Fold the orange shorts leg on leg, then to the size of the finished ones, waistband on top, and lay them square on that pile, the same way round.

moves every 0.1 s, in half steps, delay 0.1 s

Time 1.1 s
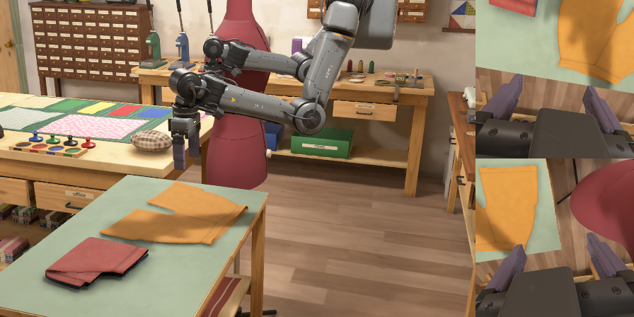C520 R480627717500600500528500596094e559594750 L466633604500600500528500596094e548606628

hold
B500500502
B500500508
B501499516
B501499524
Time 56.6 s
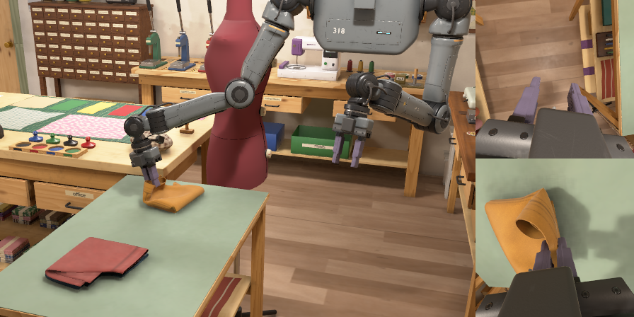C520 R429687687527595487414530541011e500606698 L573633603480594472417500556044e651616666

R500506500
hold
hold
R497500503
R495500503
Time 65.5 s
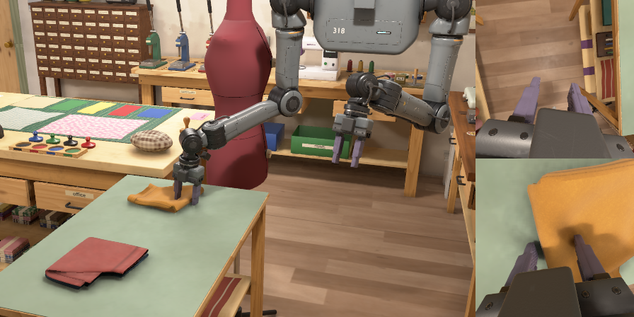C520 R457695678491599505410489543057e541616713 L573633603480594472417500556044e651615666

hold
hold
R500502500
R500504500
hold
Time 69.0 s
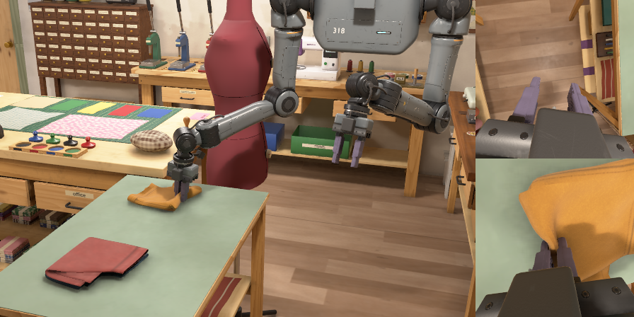C520 R452695680491599505410490543012e538616711 L573633603480594472417500556044e651615666

R503506503500500500496
R502506502
R500506502500502500504
R501504504
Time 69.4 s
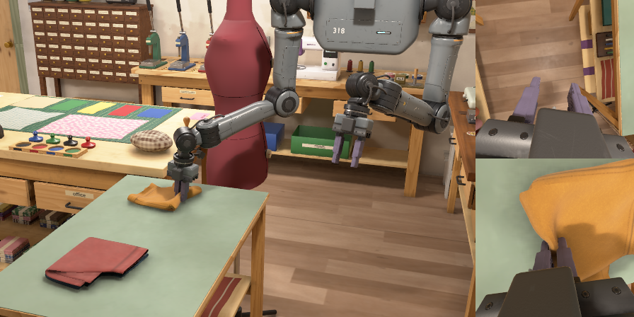C520 R452695680490599505410489543011e538616711 L573633603480594472417500556044e651615666

hold
hold
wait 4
R500498502500500500500
R502494502
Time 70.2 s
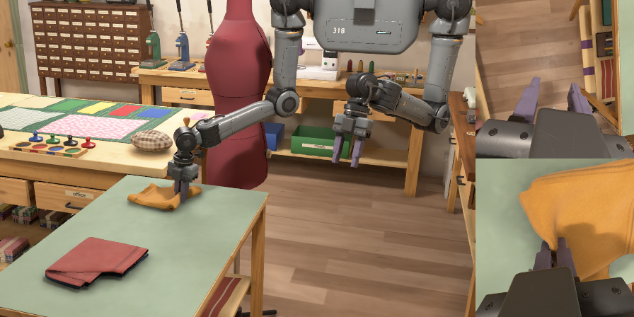C520 R452694680490599504411489543011e538616712 L573633603480594472417500556044e651615666

R500490502500500502500
R498482500500500502504
R496476501500500502500
R494472501498500502500
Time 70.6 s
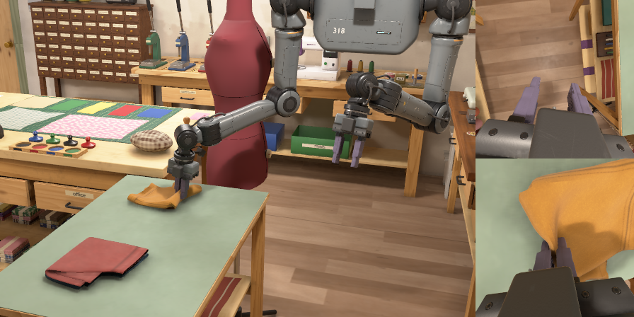C520 R452691681489599505411488543011e539616713 L573633603480594472417500556044e651615666

R495470503498500502504
R493466504
R489460506
R485458507498500502500
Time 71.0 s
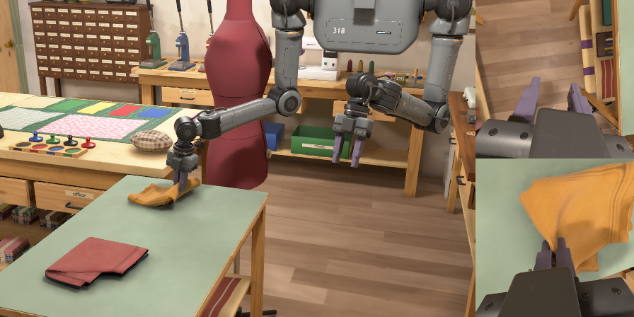C520 R451684681488599504411487543010e539616715 L573633603480594472417500556044e651615666

R483456508
R483454508500498502500
R477452509
R475452509498500502500
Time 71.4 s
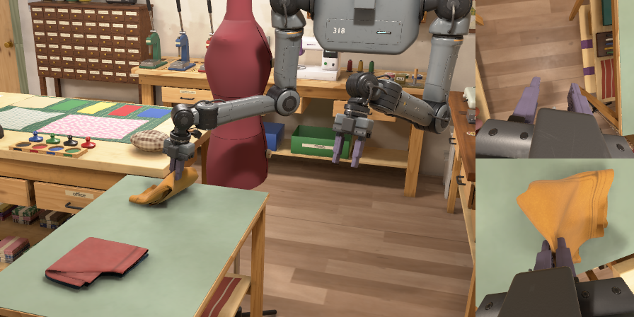C520 R447674683486599504411485543009e538616716 L573633603480594472417500556044e651615666

R473452508
R474454510
R469456509500500502500
R469458507
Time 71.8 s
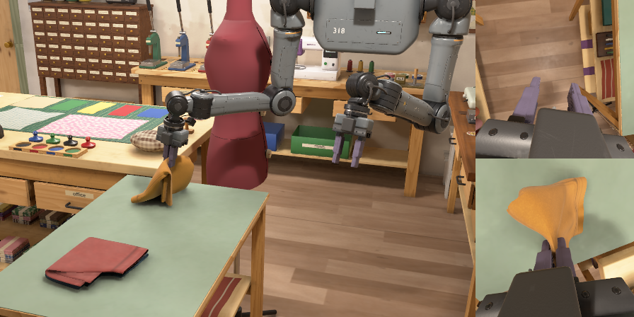C520 R441663686485599503411485543009e533616715 L573633603480594472417500556044e651615666

R469460507498500502500
R468462505498500502500
R468464503
R470466503500500502500
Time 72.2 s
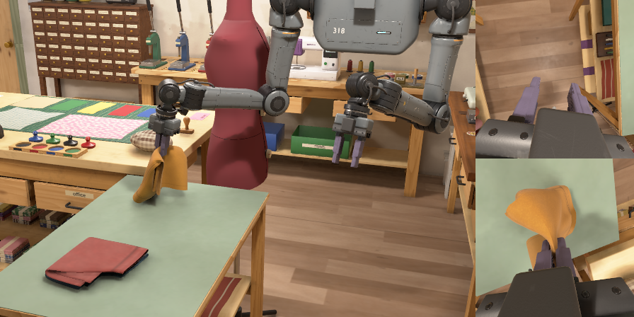C520 R434655687483599502411484543009e527615713 L573633603480594472417500556044e651615666

R474470502499500504500
R478472501
R477474499
R479478498500500502500
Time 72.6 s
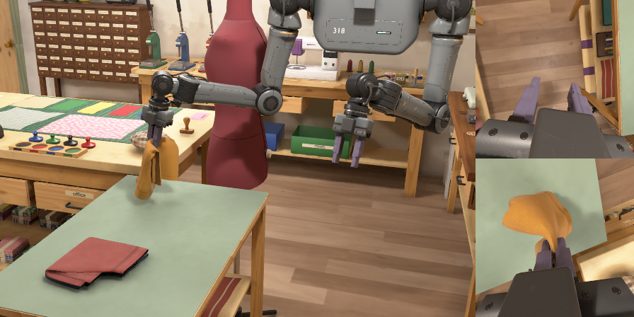C520 R428648687481598502411482543009e522614712 L573633603480594472417500556044e651615666

R485482499498500502500
R487484499498500502500
R491490498
hold
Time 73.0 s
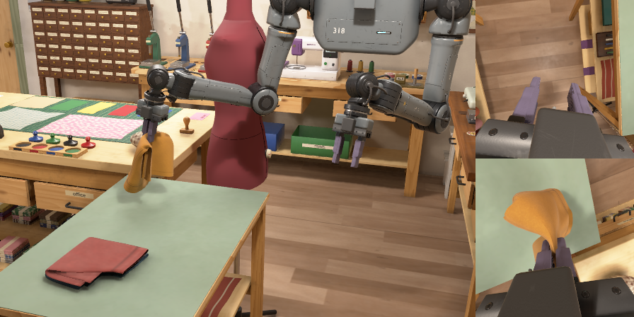C520 R425644687480598501412481543009e520614711 L573633603480594472417500556044e651615666

hold
hold
hold
hold
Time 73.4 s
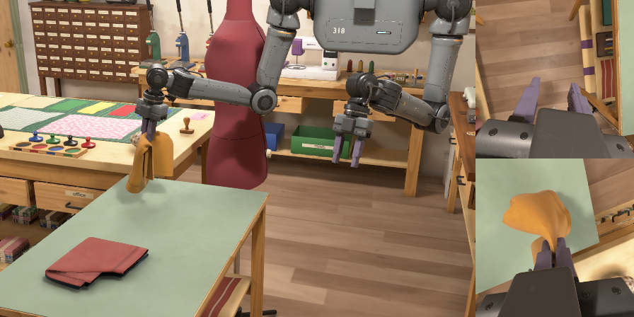C520 R425644687480598501412481543009e520614711 L573633603480594472417500556044e651615666

hold
hold
B500499501
B498495511
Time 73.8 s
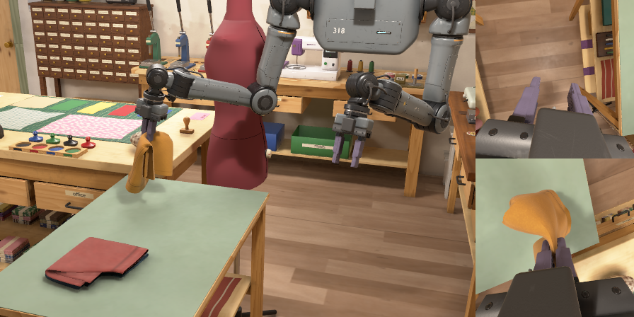C520 R425644687480598501412481543009e520614711 L573633603480594472417500556044e651615666

B494488528
B492482540
B492482540
B495488527
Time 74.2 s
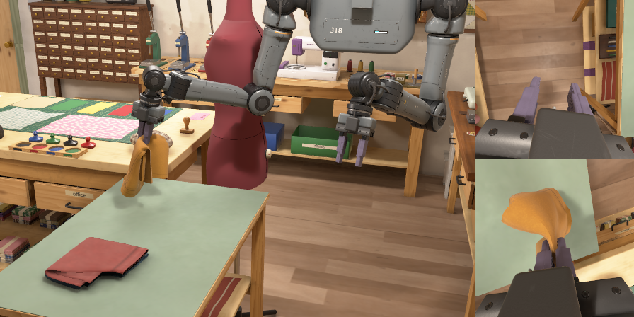C520 R421644673480598499408481534009e513614707 L577633605483594470412499547044e648615676

B498496510
R502500500500500500504 B500500501
B500500501
B500498504
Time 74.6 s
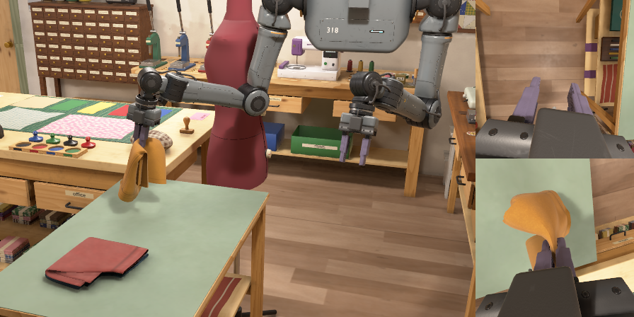C520 R421644670480598499407481532009e512614706 L579633605484594470411500546044e648615678

B499497506
B498497507
B498497508
B498496510
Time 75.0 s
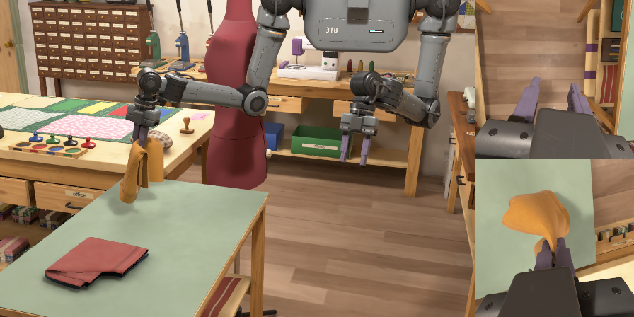C520 R421644668480598499407481530009e511614706 L579633606485594469410500544044e647615679

B498495511
B498494512
B497494513
B497494514
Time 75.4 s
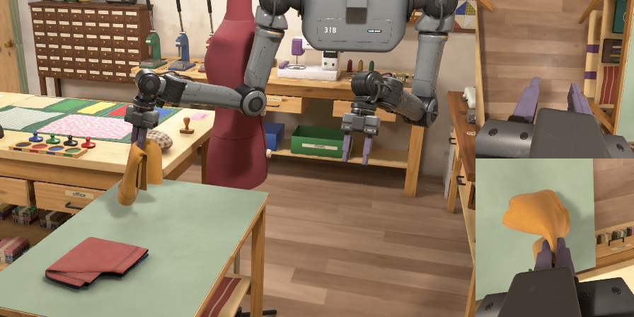C520 R420644663480598498406481527009e509614704 L581633607486594469409500541044e646615683

B497494515
B497493515
B497493516
B497493517
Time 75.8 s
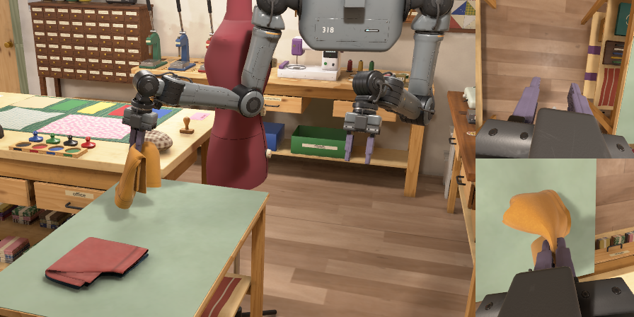C520 R420644657480598497404481522009e506614702 L583633608487594468407500536044e644615687

B497492517
B496492517
B496493517
B497493517
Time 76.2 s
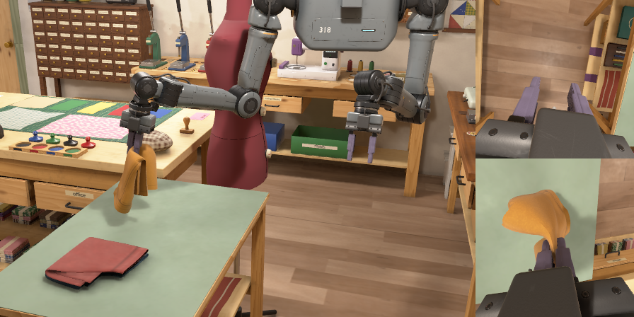C520 R419644649480598496403481517009e503614699 L585633610489594468405500531044e642615692

B497492517
B497492516
B497493516
B497494516
